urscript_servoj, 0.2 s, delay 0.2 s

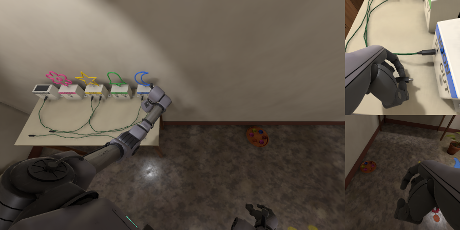R joints -26 6 134 -13 -79 80, 332 -324 139, 31 33 -89, 39 -90 -19, 10, tips 15 29 109, 22 64 110, 5 44 74, -11 40 66, -27 38 60. L joints 22 9 64 -14 -98 152, 487 443 29, 35 9 -93, 83 -49 27, 0, tips 15 -35 108, 22 -55 109, 5 -45 61, -12 -44 54, -28 -41 50. Torso joints 540. Base. Head 36 64. Camera 210 37 832, 35 26 -90, 59 -81 0
servoj([-0.4567, 0.1049, 2.3432, -0.2262, -1.3812, 1.3997]) # right
rq_move(230) # right
set_thumb([0.015, 0.029, 0.109]) # right
set_index([0.022, 0.064, 0.110]) # right
set_middle([0.005, 0.044, 0.074]) # right
set_ring([-0.011, 0.040, 0.066]) # right
set_little([-0.027, 0.038, 0.060]) # right
servoj([0.3861, 0.1591, 1.1220, -0.2487, -1.7111, 2.6471]) # left
rq_move(254) # left
set_thumb([0.015, -0.035, 0.108]) # left
set_index([0.022, -0.055, 0.109]) # left
set_middle([0.005, -0.045, 0.061]) # left
set_ring([-0.012, -0.044, 0.054]) # left
set_little([-0.028, -0.041, 0.050]) # left
set_torso([0.540])
set_base([0.000, 0.000, 0.0000])
set_head([0.6333, 1.1178])

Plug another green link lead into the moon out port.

servoj([-0.4554, 0.1038, 2.3426, -0.2266, -1.3814, 1.3988]) # right
rq_move(229) # right
set_thumb([0.015, 0.029, 0.108]) # right
set_ring([-0.012, 0.040, 0.066]) # right
servoj([0.4054, 0.1625, 1.0919, -0.2472, -1.6992, 2.6452]) # left
rq_move(255) # left
set_thumb([0.019, -0.046, 0.102]) # left
set_index([0.021, -0.045, 0.102]) # left
set_middle([0.005, -0.046, 0.062]) # left
set_ring([-0.012, -0.044, 0.055]) # left
